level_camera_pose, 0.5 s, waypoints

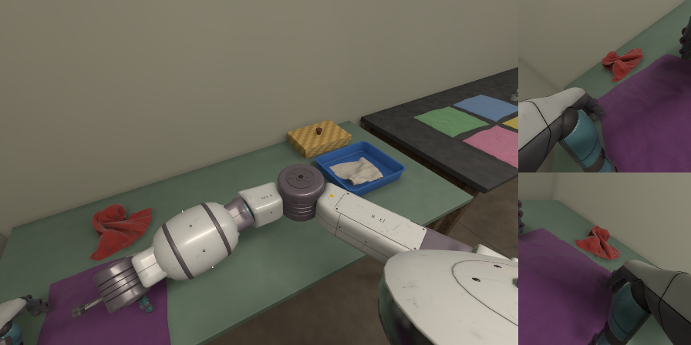R -370 707 335, 0 100 0, -39 0 92, 108, tips 21 -6 153, 30 122 155, 6 122 155. L -628 707 219, 0 100 0, 39 0 -92, 109, tips 21 7 153, 30 -122 155, 6 -122 155. Base. Camera 773, -4 65 76, 100 5 0
R407677334500600500461500592108t500500500i500500500m500500500 L343677305500600500539500408109t500500500i500500500m500500500 B500500500

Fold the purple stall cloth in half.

R407688334m500501500 L344688305500600500539500408108m500501500
